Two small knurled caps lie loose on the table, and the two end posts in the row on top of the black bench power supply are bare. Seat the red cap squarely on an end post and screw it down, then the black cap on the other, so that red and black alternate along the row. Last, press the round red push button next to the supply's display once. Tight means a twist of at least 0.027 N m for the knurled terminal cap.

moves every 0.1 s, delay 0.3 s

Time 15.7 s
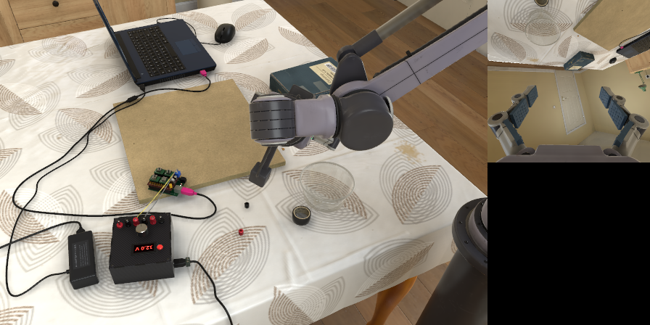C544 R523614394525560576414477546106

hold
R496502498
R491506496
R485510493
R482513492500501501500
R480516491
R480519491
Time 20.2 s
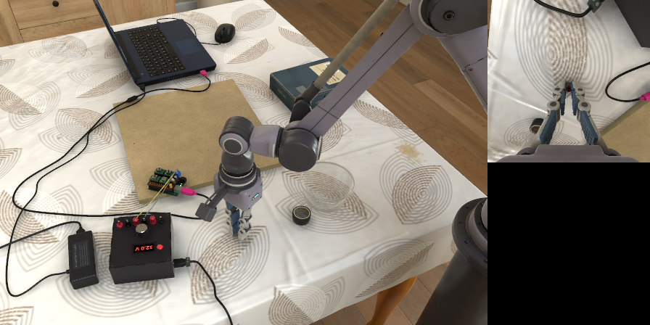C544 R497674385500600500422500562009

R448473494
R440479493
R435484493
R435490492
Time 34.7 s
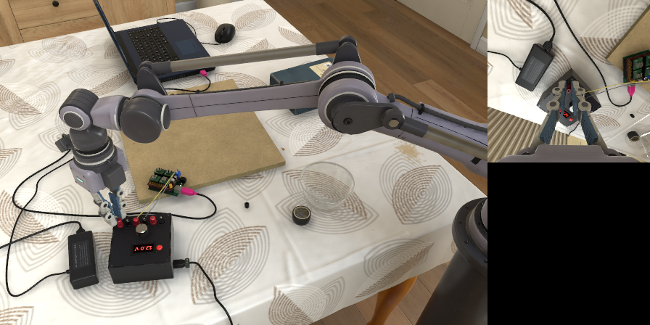C544 R440659383500600500562500579009

R499500497500452500500
R499500497500442500500
R500500497500442500500
R501500496500441500500
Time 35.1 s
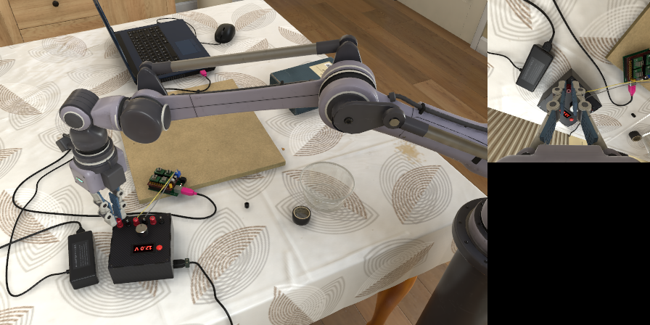C544 R439659382500600500553500585013

R501500496500441500500
R502500497500442500500
R502500498500450500494
R500500500500491500500
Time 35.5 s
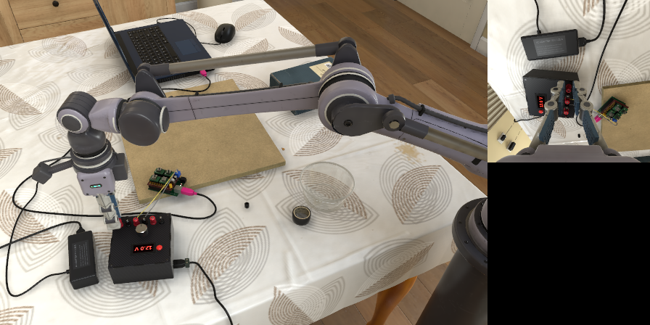C544 R439659381500600500470500595014

R498500502500534500500
R498500503500556500500
R499500504500560500500
R499500504500561500497
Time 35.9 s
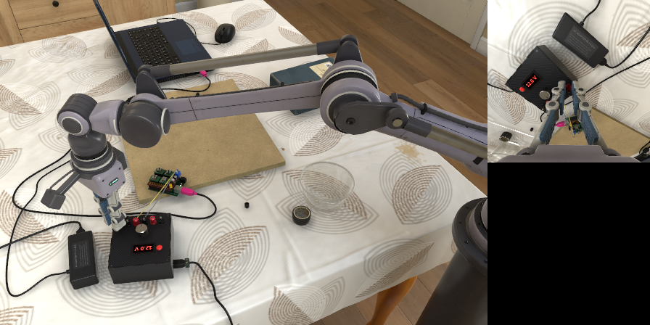C544 R440659380500600500420500560011

R500500504500561500500
R501500504500561500500
R501500503500552500505
R500500501500511500500
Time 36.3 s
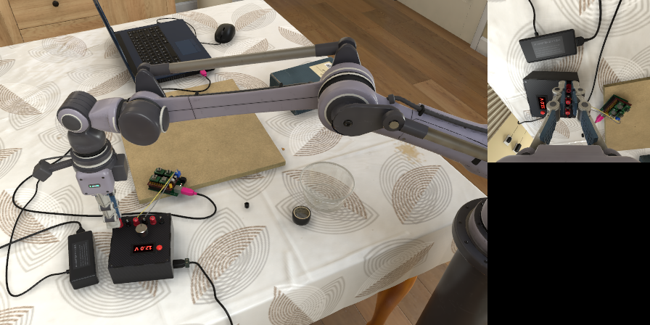C544 R439659381500600500498500600009

R499500498500466500500
R499500496500444500500
R500500495500440500500
R501500496500439500500
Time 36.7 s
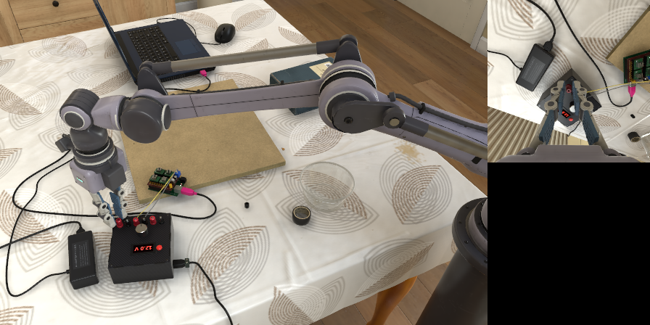C544 R439659382500600499555501584014

R501500497500439501500
R502499497500439501500
R502500497500448500494
R500500499500489500500
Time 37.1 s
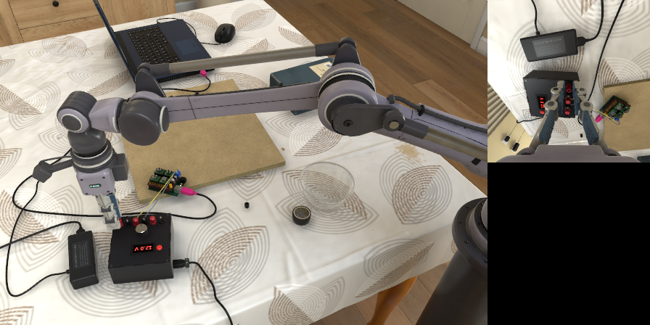C544 R439659381500600499473501596014

R498500502500534500500
R498500504500556500500
R499500504500561500500
R499500504500561499497
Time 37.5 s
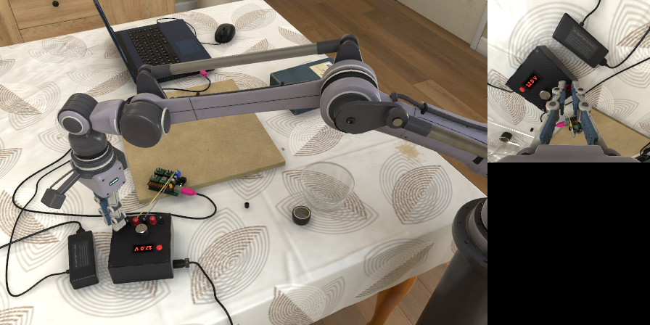C544 R440659380500600500423500564009

R500500504500560499500
R501500504501560500500
R502500503501552500505
R500500501500511500500
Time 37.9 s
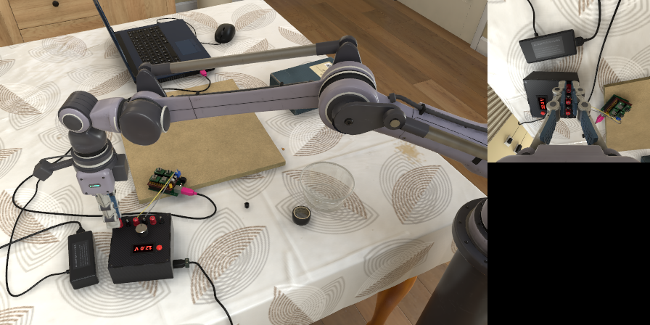C544 R439659381500600499498501600009

R499500498500466500500
R499500496500444500500
R500500495500440500500
R500500496500440500500
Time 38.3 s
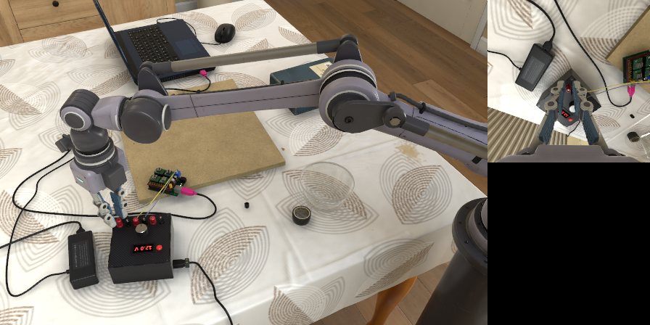C544 R440659382500600500555500584014

R501500496500439500500
R502500497500440500500
R502500498500448500494
R500500500500488500500
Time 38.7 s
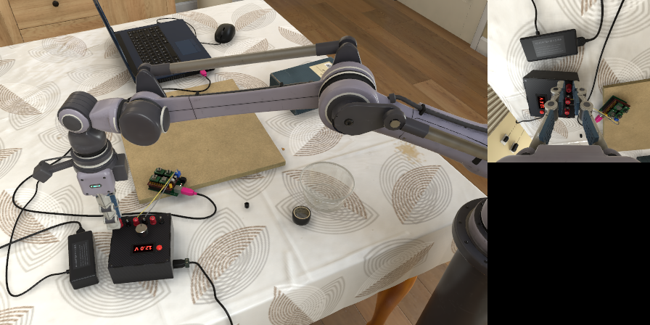C544 R439659381500600500473500596014

R499500501500532500500
R498500503500554500500
R498500503500558500500
R499500504500558500500
